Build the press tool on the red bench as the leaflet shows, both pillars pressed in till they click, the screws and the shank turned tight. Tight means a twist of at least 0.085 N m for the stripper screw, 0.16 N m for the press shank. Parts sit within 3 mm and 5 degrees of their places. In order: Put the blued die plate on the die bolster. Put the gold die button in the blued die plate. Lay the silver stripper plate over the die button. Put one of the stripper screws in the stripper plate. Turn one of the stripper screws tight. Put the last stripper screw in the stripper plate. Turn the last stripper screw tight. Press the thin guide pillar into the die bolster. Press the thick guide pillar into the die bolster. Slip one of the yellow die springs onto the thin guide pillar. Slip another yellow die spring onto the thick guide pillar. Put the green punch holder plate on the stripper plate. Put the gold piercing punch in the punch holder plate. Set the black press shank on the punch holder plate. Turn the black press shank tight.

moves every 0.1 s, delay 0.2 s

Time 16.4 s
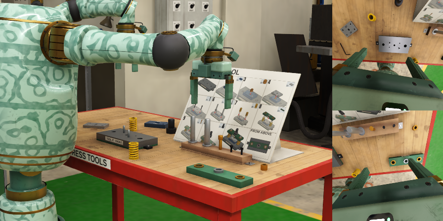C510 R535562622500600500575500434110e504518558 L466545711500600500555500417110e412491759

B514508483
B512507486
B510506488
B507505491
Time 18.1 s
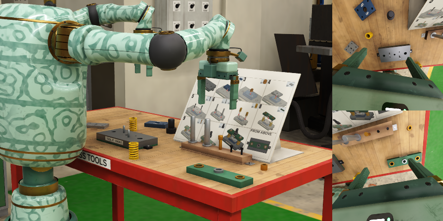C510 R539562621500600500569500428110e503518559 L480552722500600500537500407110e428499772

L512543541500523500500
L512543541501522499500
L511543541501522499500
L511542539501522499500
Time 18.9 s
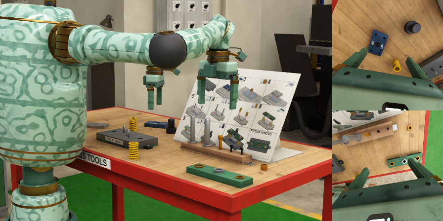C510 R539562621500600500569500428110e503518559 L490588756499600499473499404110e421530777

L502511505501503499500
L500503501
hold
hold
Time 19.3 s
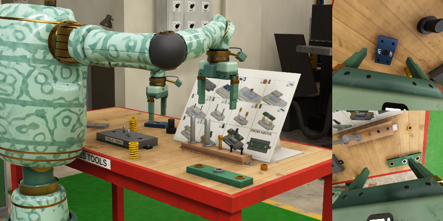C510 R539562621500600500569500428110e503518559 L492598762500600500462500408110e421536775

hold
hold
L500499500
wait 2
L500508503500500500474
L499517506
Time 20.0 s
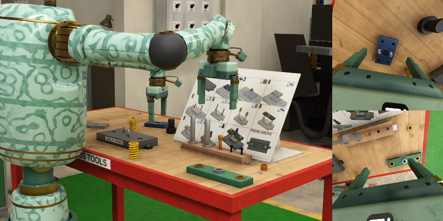C510 R539562621500600500569500428110e503518559 L492598762500600500462500408110e421536775

L499521504
L500518501
L500510500
hold
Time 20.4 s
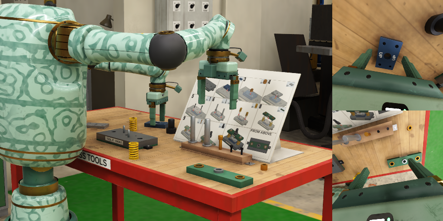C510 R539562621500600500569500428110e503518559 L492605764500600500462500408084e421539774

hold
L499500500500500500460
L499500500500501500460
L499500500500500500460
L500499500500500500460
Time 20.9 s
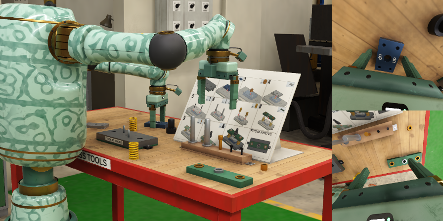C510 R539562621500600500569500428110e503518559 L492607764500600500462500408079e421541774

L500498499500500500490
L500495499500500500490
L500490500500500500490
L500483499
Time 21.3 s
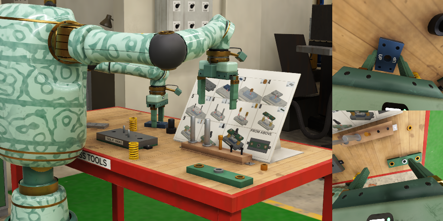C510 R540562621500600500569500428110e503518559 L492607764500600500461500408056e421541774

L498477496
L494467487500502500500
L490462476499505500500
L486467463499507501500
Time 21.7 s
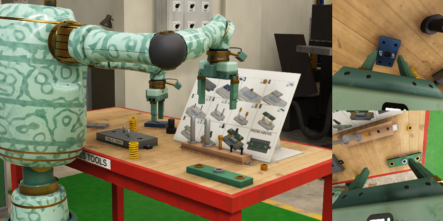C510 R539562621500600500569500428110e503518559 L492599762500600500461500408057e421538775

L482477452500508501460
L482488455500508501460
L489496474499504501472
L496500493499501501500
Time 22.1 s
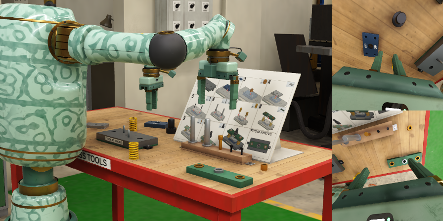C510 R539562621500600500569500428110e503518559 L486587746501600501451501413013e420531777

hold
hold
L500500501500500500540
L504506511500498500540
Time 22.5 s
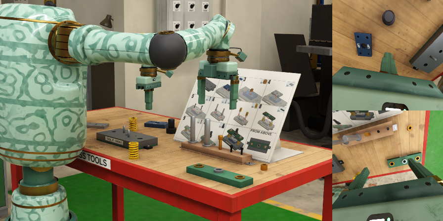C510 R539562621500600500569500428110e503518559 L484586742500600500450500414000e421530777

L509513524500496500540
L513520537500494500540
L515522543500492500528
L513519537501493500500
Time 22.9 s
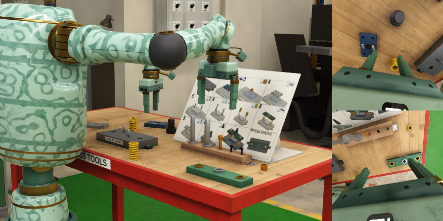C510 R539562621500600500569500428110e503518559 L487590749500600500453500412071e420532777

L509514526501495499500
L505507514
hold
hold
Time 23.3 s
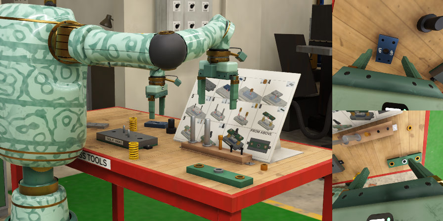C510 R540562621500600500569500428110e503518559 L492598763500600500461500408084e421536776

hold
L499510499
L499520499
L499522500
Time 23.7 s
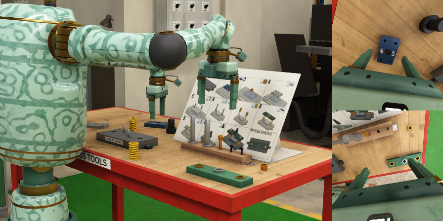C510 R539562621500600500569500428110e503518559 L492598764500600500461500408084e421536776

L500518500
L500510499500500500500
hold
hold
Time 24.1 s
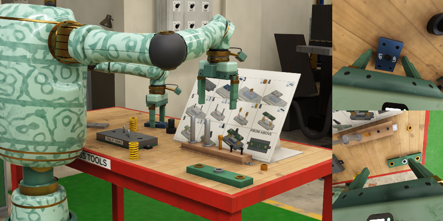C510 R539562621500600500569500428110e503518559 L492607764500600500461500408084e421541774

L499500500
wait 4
L499500500
hold
hold
hold
L500499500500500500460
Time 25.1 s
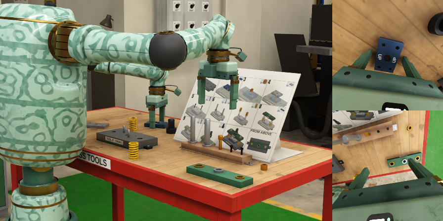C510 R539562621500600500569500428110e503518559 L492608764500600500461500408084e421541774

L500499500500500500460
L500499500500500500460
L499500499500500500490
L500497500500500500490
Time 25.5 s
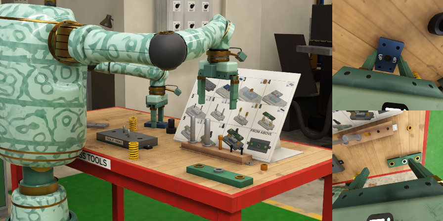C510 R539562621500600500569500428110e503518559 L492607764500600500461500408056e421541774

L500493500500500500490
L500487499
L499481498
L497471492500501500500
L493461482500503500500
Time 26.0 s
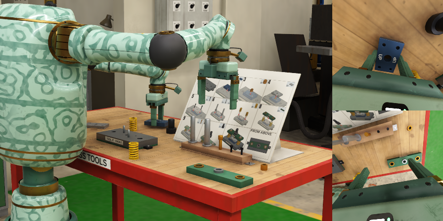C510 R540562621500600500569500428110e503518559 L492604763500600500461500408056e421540774

L488460470500506500500
L484468457500508500500
L481479448500509501500
L479488443499509501500
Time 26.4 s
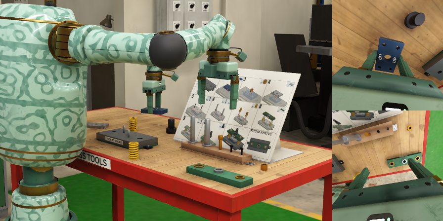C510 R540562621500600500569500428110e503518559 L488590754501600501456501410056e420533777

L478494442499510500500
L477496441499510500500
L477497441499510501500
L478498442500510501500
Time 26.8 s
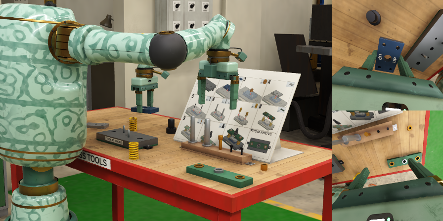C510 R540562621500600500569500428110e503518559 L479586729501600500443501418056e423530776

L478500444500510500500
L480502448499509500500
L484505458499508500500e519509478
L488509471500505500500
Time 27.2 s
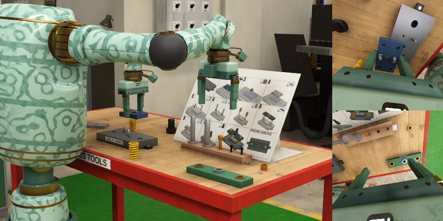C510 R540562621500600500569500428110e503518559 L471587705500600501432501427056e433530769

L493508484500503500500
hold
hold
hold
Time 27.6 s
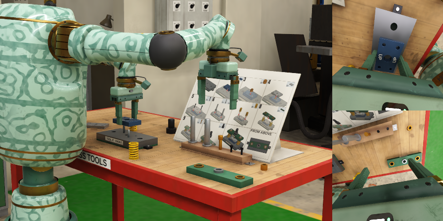C510 R540562621500600500569500428110e503518559 L467591694500600501427500432056e439534761

hold
L498503500500499500500
L497508501
L498507501
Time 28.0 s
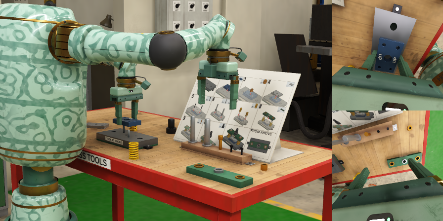C510 R540562621500600500569500428110e503518559 L467591695500600500427500431056e439534761

L499503500
L499501500
L499501500
hold
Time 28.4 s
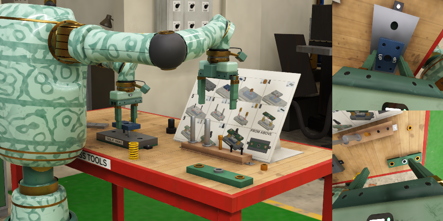C510 R540562621500600500569500428110e503518559 L466594695500600500428500431056e438536761

hold
hold
L500506500
L499513500
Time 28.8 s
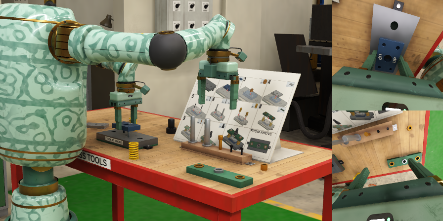C510 R540562621500600500569500428110e503518559 L466595695500600500428500431056e438537761

L499512499
L499507500
L499503500
hold
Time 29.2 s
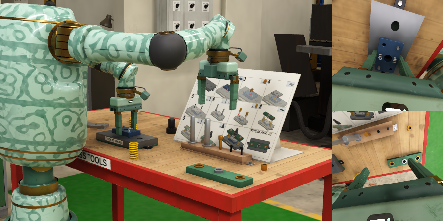C510 R540562621500600500569500428110e503518559 L466600695500600500428500431056e437540760

hold
R499500500500500500460 L499500500500500500516
R499500500500500500460
R500499500500500500460
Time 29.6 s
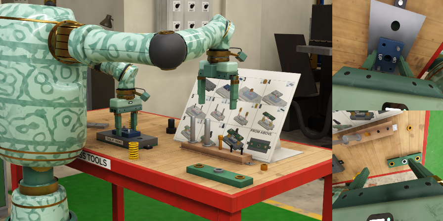C510 R540562621500600500569500428109e503518559 L466601695500600500428500431056e437541760

R500499500500500500474
hold
hold
R501501499 L500498500
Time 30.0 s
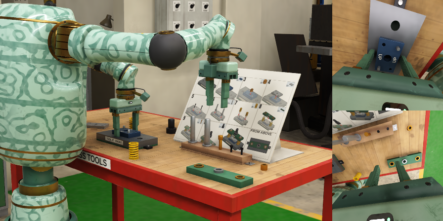C510 R540562621500600500569500428044e503518559 L466601695500600500428500431072e437541760

R508509498 L500489500
R518518496 L500480502
R528529494 L498477513
R536538492 L496477526e485484522
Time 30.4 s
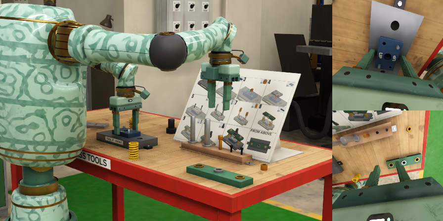C510 R542565620500600500569500428044e503519560 L466598695500600500428500431072e437540761

R541542492 L495477541e473486531
R543544491 L493479552
R542543491 L492481557500500501500
R538538491 L492483559
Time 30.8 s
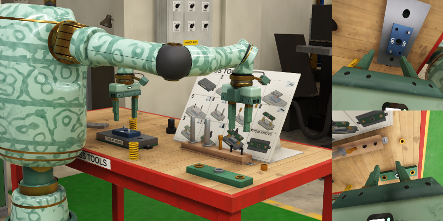C510 R558582617499600500569501428044e506525565 L464588708501600500428501431072e431533769

R530529493 L492484560
R521520495 L492484561
R511510498 L492484561
L491484560
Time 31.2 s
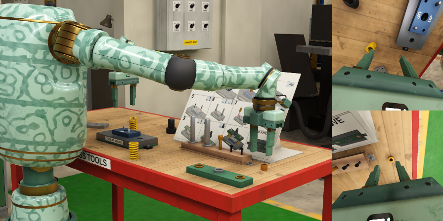C510 R573597614498600500569501428044e510533577 L461580734500600500428500431072e411526783

L492485557
L493486552
R500500499 L494489540
L496493527
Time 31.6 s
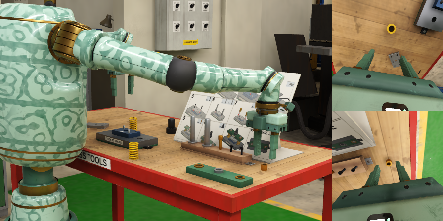C510 R574598614499600500569500428044e511535580 L457574759500600500428500431072e392522788

L498497514500500500500
L499499505
hold
hold
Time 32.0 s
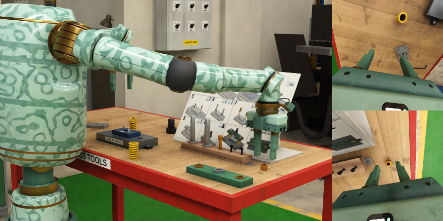C510 R575599613500600500569500428044e511535580 L455571769500600499428499431072e386521789

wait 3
R499499500
hold
hold
R499506498
R499513496501500499500
R499515497
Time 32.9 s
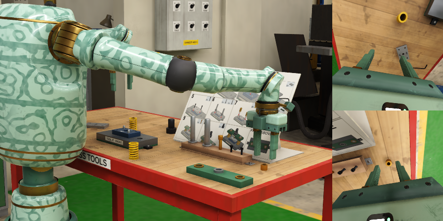C510 R574598613500600500569500428044e511535580 L455571769500600499428500431072e386521789

R499513498
R499507500
R499502500
hold
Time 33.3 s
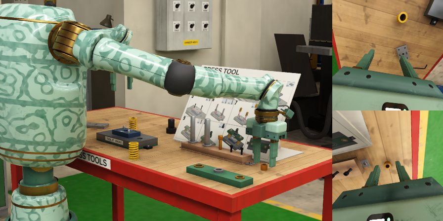C510 R574604612500600501569500428044e510537579 L455571769500600499428500431072e386521789

hold
R500500499500500500460
R500500499500500500460
R500499500500500500460
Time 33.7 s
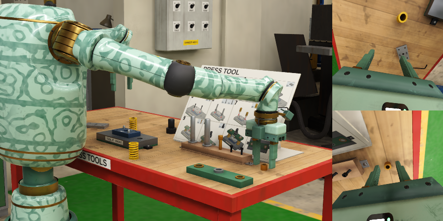C510 R574605612501600501569500428044e510538579 L455571769500600499428500431072e386521789

R500499500500500500481
hold
R499495500
R499490500
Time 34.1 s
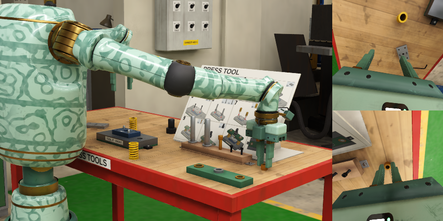C510 R574605612500600501569500428019e510538580 L455571769500600499428500431072e386521789

R496484501500499500500
R490479505500497500500
R474475513500491501500
R458475520500485501500
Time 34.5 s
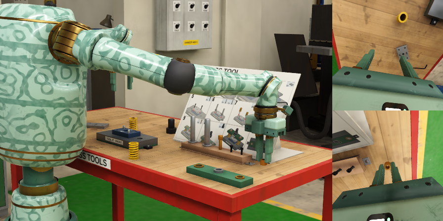C510 R573600613501600500570500429019e510536578 L455571769500600499428499431072e386521789

R445482525500480501500
R439490528500478502500
R436495530500477502500
R436496532500477502500
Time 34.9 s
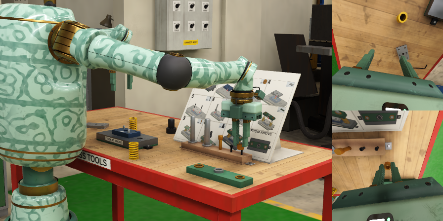C510 R554591622502600500585499447019e506532568 L455571769500600499428499431072e386521789

R436497534500477502500
R438497536500477502500
R441497539501476501500
R443497542501476501500
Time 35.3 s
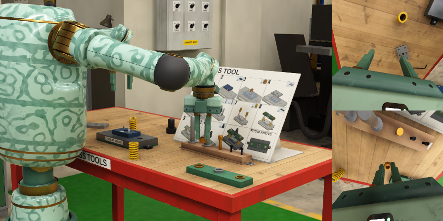C510 R527590636501600500598499479019e505532566 L455571769500600499428499431072e386521789

R445496544500476501500
R447496547500476501500
R450497550500477501500
R452497551500477501500
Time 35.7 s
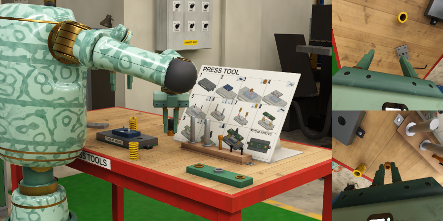C510 R503588654501600500599499514019e510536579 L455571769500600500428500431072e386521789

R454497552501477500500
R455498552501478500500
R457500550501479501500
R462503545501481501500e484509556
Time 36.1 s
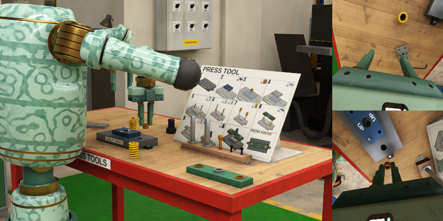C510 R482587676500600500588500547019e515538607 L455571769500600500428500431072e386521789

R472508534501486500500e484514540 L500499499e500503500
R482511521501491500500
R491508510501495501500
hold
